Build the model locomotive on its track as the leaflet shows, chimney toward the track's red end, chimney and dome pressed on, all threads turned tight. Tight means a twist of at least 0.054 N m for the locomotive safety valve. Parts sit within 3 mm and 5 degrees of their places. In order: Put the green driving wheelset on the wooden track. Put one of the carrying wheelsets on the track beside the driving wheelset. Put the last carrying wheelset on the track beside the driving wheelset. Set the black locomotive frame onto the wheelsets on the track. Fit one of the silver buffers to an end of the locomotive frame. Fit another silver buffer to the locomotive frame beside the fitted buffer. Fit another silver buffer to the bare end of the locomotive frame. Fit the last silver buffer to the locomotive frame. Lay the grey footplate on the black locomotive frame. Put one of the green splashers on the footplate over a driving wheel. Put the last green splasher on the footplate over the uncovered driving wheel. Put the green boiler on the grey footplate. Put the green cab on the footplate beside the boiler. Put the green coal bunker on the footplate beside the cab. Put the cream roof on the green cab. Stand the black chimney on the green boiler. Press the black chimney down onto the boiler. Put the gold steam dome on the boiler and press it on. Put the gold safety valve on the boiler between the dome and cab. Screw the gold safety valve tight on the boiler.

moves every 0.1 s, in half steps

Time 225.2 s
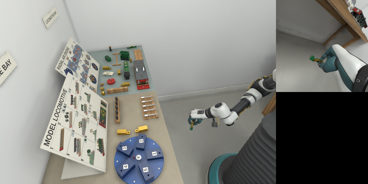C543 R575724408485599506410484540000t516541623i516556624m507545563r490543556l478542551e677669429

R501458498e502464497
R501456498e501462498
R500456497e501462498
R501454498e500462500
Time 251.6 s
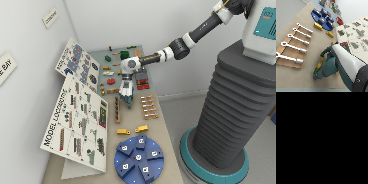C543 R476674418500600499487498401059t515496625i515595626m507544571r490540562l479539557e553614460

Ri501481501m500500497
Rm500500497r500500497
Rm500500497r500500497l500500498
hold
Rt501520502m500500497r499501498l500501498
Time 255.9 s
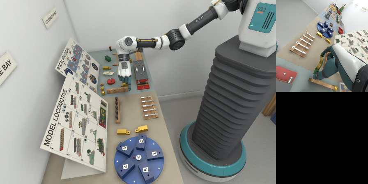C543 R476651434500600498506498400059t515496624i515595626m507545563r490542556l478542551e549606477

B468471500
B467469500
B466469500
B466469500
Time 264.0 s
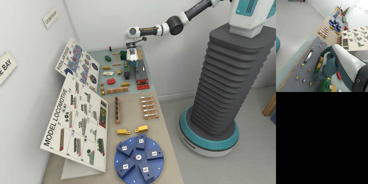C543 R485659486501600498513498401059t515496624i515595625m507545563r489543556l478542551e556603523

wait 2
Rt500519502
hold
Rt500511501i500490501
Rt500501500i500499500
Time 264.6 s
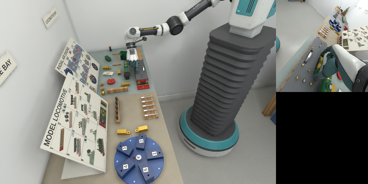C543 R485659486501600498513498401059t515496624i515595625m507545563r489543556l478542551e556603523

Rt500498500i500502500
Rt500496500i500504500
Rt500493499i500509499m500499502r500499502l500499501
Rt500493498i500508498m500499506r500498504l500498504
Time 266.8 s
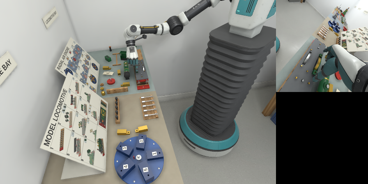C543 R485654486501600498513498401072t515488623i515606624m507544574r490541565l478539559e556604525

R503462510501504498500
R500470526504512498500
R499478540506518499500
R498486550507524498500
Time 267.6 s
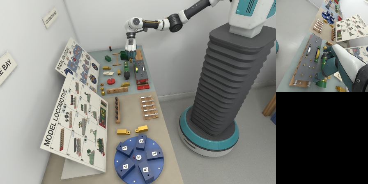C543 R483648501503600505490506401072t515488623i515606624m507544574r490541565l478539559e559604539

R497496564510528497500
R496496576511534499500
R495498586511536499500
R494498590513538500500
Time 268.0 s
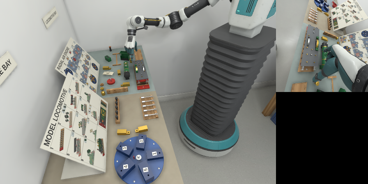C543 R482648516506599512468513406072t515488623i515606624m507544574r490541565l478539559e561603550

R497496587512536502500
R497496577510532503500
R498496567509528502500
R500496554509522502500
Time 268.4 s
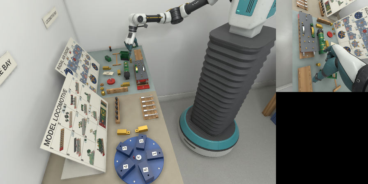C543 R480648533509598517447519417072t515488623i515606624m507544574r490541565l478539559e565599562

R500496551508520503500
R499496563508522503500
R498496580508528506500
R496496594511534509500
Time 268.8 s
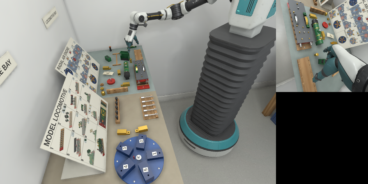C543 R479648546509597520434522428072t515488623i515606624m507544574r490541565l478539559e568594571

R498496596510534510500
R498496586510530510500
R498496570508524509500
R498496554507518508500
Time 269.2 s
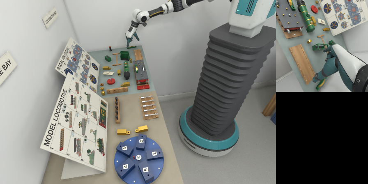C543 R478648564508597525419521445072t515488623i515606624m507544574r490541565l478539559e571584581

R499498553505516509500
R497502564506520512500
R496506579508524516500
R492514591508526519500
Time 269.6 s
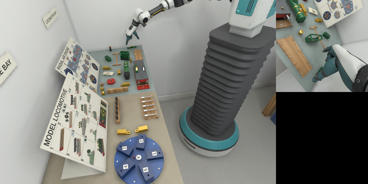C543 R476649577504596528411515458072t515488623i515606624m507544574r490541565l478539559e573576586

R491518588508524519500
R494520572506520518500
R494518552505514517500
R497520539503510512500
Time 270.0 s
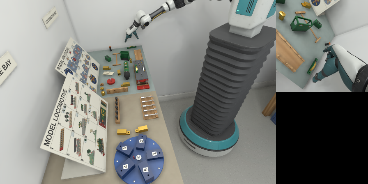C543 R473654593496595531404505472072t515488623i515606624m507544574r490541565l478539559e575580586

R498526534503510512500
R497540533504510511500
R497548526503508510500
R500546513
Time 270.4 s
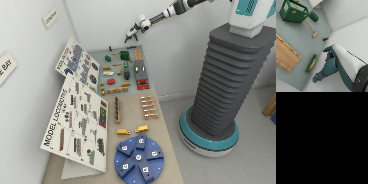C543 R472662600491594533402499478072t515488623i515606624m507544574r490541565l478539559e576592581

R503530502
R502512497
hold
hold
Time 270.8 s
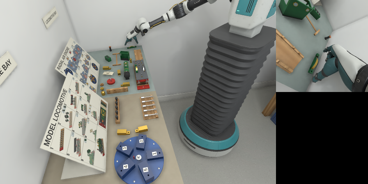C543 R471666601491594533402498478072t515488623i515606624m507544574r490541565l478539559e575596577

hold
hold
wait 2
R505492494
hold
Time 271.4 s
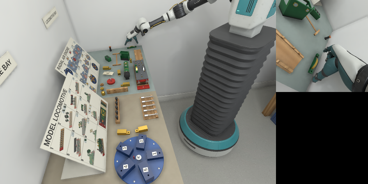C543 R472666601491594533402498478072t515488623i515606624m507544574r490541565l478539559e575596577

hold
hold
R504514498
R504532498
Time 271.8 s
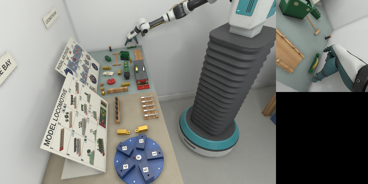C543 R472668601491594533402498478072t515488623i515606624m507544574r490541565l478539559e575597576

R504540495
R504532495
R504516495
hold
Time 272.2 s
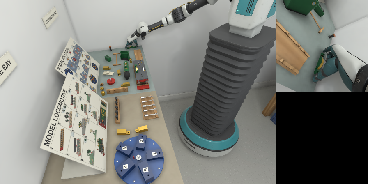C543 R471675601491594533402498478072t515488623i515606624m507544574r490541565l478539559e572601569

hold
hold
hold
Rt500504501i500490502
hold
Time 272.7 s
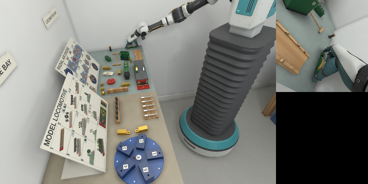C543 R471674601491594533402498478070t515489623i515604624m507544574r490541565l478539559e572601569

Ri500491501
Rt500507501i500495500
Ri500498500
Rt501505501i500496501
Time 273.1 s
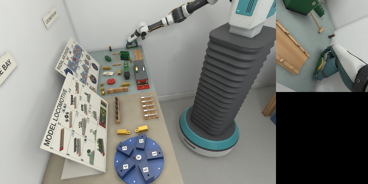C543 R471674601491594533402498478061t514493624i515596625m507544574r490541565l478539559e572601569

Rt501510502i500489501m500500498r500500498l501500498
Rt501516503i501481502m500500497r500500497
Rt501519503i501480501l501501497
Rt501520502m500500497r500500497
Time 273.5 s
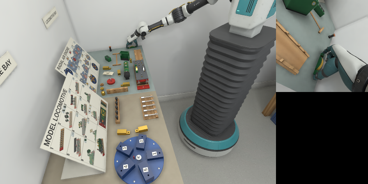C543 R471674601491594533402498478059t515494625i515594626m507544572r490541563l479539557e572601569

Rm500500497r500500497l501501497
Rm500500497
Rm500500497r500500497l500500498
Rm500500497l500500498
hold
Rm500500497r500501498l500501498
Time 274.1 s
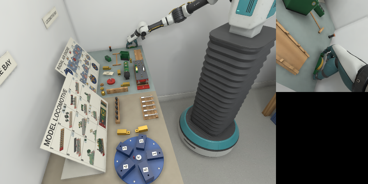C543 R471674601491594533402498478059t515494624i515594626m507544567r490540559l479540553e572601569

R507496495
Rm500500497r500501498
hold
Rm500501498r500501499l500501499
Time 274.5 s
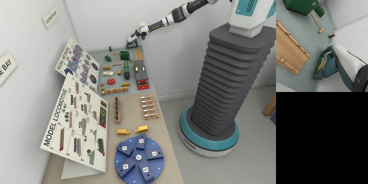C543 R472674601491594533402498478059t514495624i515594626m507544563r490542557l478541552e572601569

hold
hold
R504470498
R504444498
R502418497
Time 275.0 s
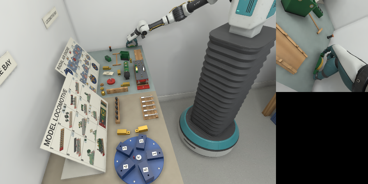C543 R471670601491594533402498478060t515495624i515594626m507545562r490542556l478542551e574598574

R503414492500498500500
R501426480500496500500
R497448469500492500500
R491468460500490500500
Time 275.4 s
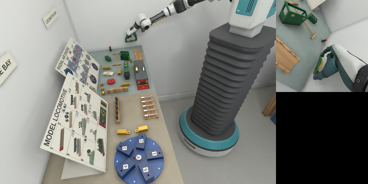C543 R471656598490594533403498476060t515495624i515594626m507545562r490542556l478542551e576587584

R486478453500486500500
R482480437502480501500
R479478417502474501500
R477472400502468501500
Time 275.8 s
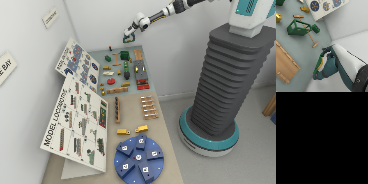C543 R467653586485593532407498463060t515495624i515594626m507545562r490542556l478542551e575588582

R481472390502466501500
R485474391502466501500
R492478401500468500500
R498480419500472500500
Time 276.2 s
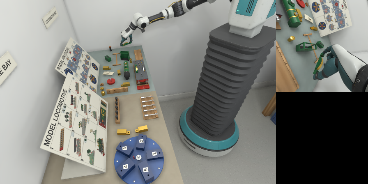C543 R463648564477593529418498442059t515495624i515594626m507545562r490542556l478542551e572593576

R504486437500478500500
R508488442500480500500
R511488435500478500500
R518486417501470498500
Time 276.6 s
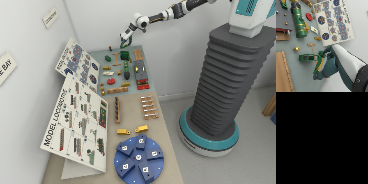C543 R463646551473593525429498430059t515495624i515594626m507545562r490542556l478542551e571595573

R522484402501466498500
R526484403501466498500
R526484416500470500500
R524488435500474500500
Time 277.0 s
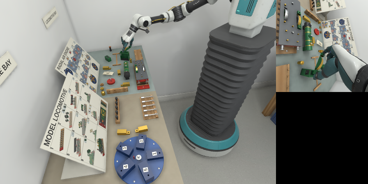C543 R468644533469593519446499416059t515495624i515594626m507545562r490542556l478542551e570599569

R521490448500478500500
R528494446500476500500
R538496433498472499500
R551498420498466499500
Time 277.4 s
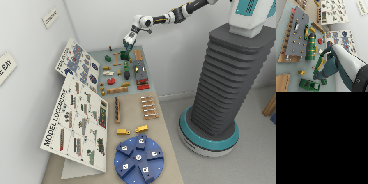C543 R473643521466593514462500407059t515495624i515594626m507545562r490542556l478542551e571602567

R561500411498462499500
R570504410498460499500
R571508411498460499500
R564508423498464499500
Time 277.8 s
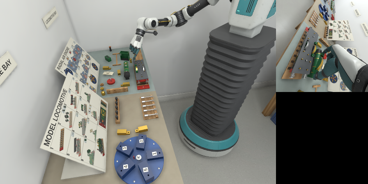C543 R486645503464593503488499401059t515495624i515594626m507545562r490542556l478542551e573607563

R555508434497468498500
R546506449497474498500
R537506460498480499500
R531514468498486499500
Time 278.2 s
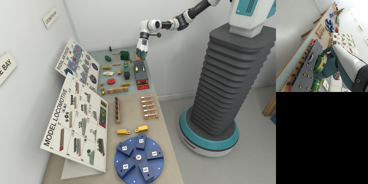C543 R495647492465593495507498400059t515495624i515594626m507545562r490542556l478542551e575612559

R527524473498488499500
R519532482501492498500
R510530490501496498500
R504518495500498500500
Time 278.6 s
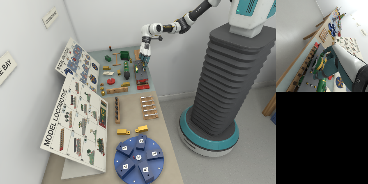C543 R499653488466594493513498401059t515495624i515594626m507545562r490542556l478542551e577616554

hold
hold
hold
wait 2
R500498500
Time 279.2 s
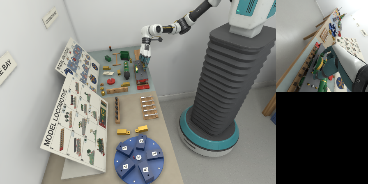C543 R499654488466594493514497401059t515495624i515594626m507545562r490542556l478542551e578617554

R499498502
hold
hold
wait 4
R501498498501500498500
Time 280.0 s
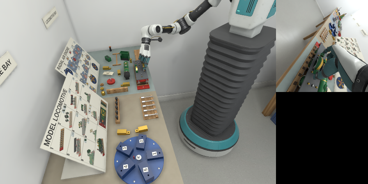C543 R499654488466594493514497401059t515495624i515594626m507545562r490542556l478542551e577617554

R501502498502500497500
R501504498502500494500
R501506498
R501506498501498496500t500518502r500501499
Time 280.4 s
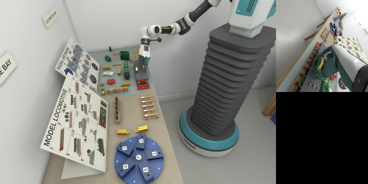C543 R499656488469595494514498401059t515495624i515594626m507545562r490542556l478542551e577617552

R501508498
R501508498
R503508500
R503506500
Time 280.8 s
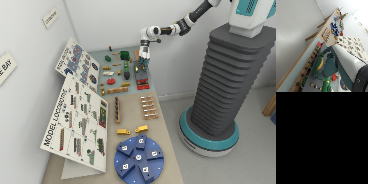C543 R498658488470595494515498401060t515495624i515594626m507545562r490543556l478542551e577618551

R503506500
R503504500
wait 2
R501498498
hold
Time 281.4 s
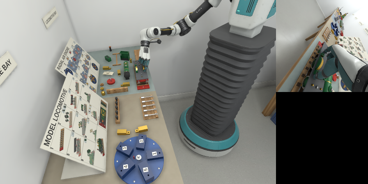C543 R499659488470595494515498401060t515495624i515594626m507545562r490543556l478542551e577618550

hold
hold
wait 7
Rt500515502i500484501
Rt500506501i500494501
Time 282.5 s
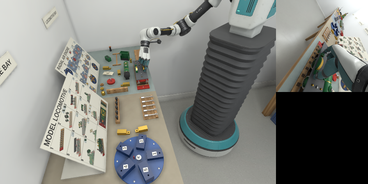C543 R498659488470595494515498401060t514494624i515594626m507545562r490543556l478542551e577618550

Rt500499500i500501500
Rt500497500i500503500
Rt500496499i500505500
Rt501495499i501510498m500499505r500499502l500499501
Rt501496499m500499506r500498506l501498505
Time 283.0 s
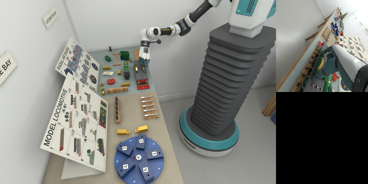C543 R498659488470595494515498401068t514489623i515601625m507545563r490543556l478542551e577618550

Rt500498500i500504499m500500507r500498505l500498504
Rm500500506l501498506
Rm500500505r500498503
Rm500499504r500498503l501500504
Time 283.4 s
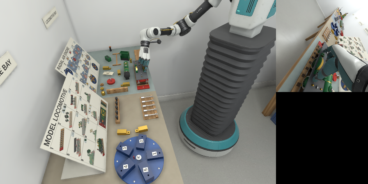C543 R498659488470595494515498401072t515487623i515605624m507544572r490540561l479539557e577618550

Ri500501500r500499503l500500502
hold
R503480500t501500500r500501501
R503464500r500501501
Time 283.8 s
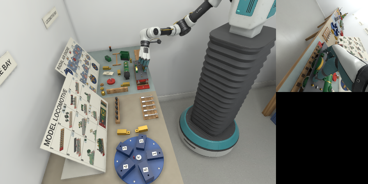C543 R498658488470595494515498401071t515487623i515605624m507543574r490539564l478539559e577618551

R503458500r500501501
R503466500r500500501
R501478498
hold
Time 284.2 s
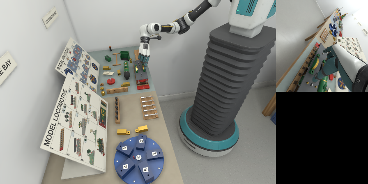C543 R499652488470595494515498401071t516487623i515604624m507543574r490540566l478539559e575616553

hold
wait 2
Ri501501499m499500503
Ri504501500m499504520
Ri507502500m498524542
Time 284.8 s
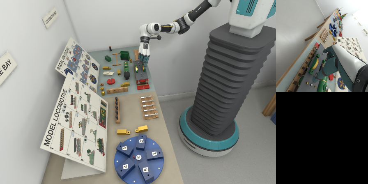C543 R498652488470595494515498401070t516487623i516603625m506543579r490540566l478539559e575616553

Ri507503499m500547545
Rm500551531
Rm502543511
Ri501501500
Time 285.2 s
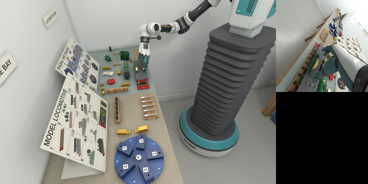C543 R498652488470595494515498401096t516488623i523605624m505596626r490540566l478539559e575616553

hold
Rt500504501i500494501m500495499
R500488500500504500500t500516502i500485502m500489500
R494480501498510499500t500516501i500486501m500488500
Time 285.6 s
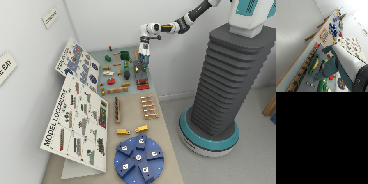C543 R498652488470595494514498401091t516492624i523599625m506599625r490540566l478539559e575616553

R489478501498518499500t499513500i500488500m500488500
R485482503498524496500t499510500i500490500m500488500
R481488505497532495500t500503500i500499500m500498500
R475492506495536493500t500510500i500496500m500496500r500501499l501500499
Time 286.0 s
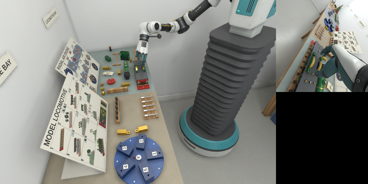C543 R495649489472596497498496400063t515508625i523586626m506586625r490540566l478539559e575615553

R472494506495538493500t500501500i500501500m500499500r500500501l501500500
R473494504495538493500t500507500i500496500m500495500r500500499
R475496506497538495500t500499500r500500501l500500501
R475498506497538495500t500504500i500498500
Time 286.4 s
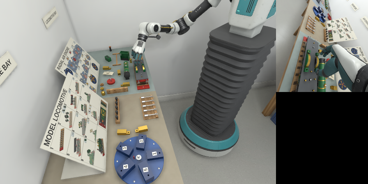C543 R489648490477597501471494405056t515513625i523584626m506583625r491540565l479539559e575616550

R474498507497538495500t500498500i500498500
R475496506494538495500t500499500
R474496507495538493500
R474496507495538493500
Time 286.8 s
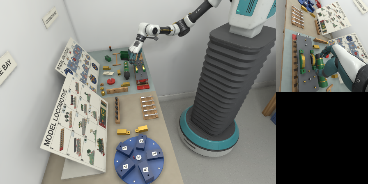C543 R484648492482598503446492416055t515512625i523582626m506583625r491540566l479539560e574618546

R473496504497538495500
R475496506497538495500
R475496506497538495500
R474496507497538495500
